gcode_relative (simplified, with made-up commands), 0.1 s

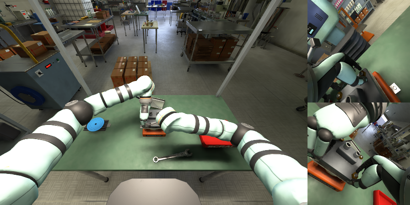R 418 -55 121, 1 0 -100, 99 -14 1, 13, tips 13 21 105, 13 57 105, 5 37 62. L 418 51 121, 0 0 -100, 100 3 0, 13, tips 13 -22 105, 13 -57 105, 5 -37 63. Base. Head 0 42. Camera 118 0 598, 69 0 -73, 0 -100 0

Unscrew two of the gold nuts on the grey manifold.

T1 G91 G1 X0.0 Y0.0 Z0.0 A0.0 B0.0 C0.0 S10.8
T1 M100 (thumb) 0.1 3.5 0.4
T1 M100 (index) 0.0 -2.7 0.1
T2 G91 G1 X0.0 Y0.0 Z0.0 A0.0 B0.0 C0.0 S10.8
T2 M100 (thumb) 0.6 -2.9 0.7
T2 M100 (index) 0.2 2.0 0.4
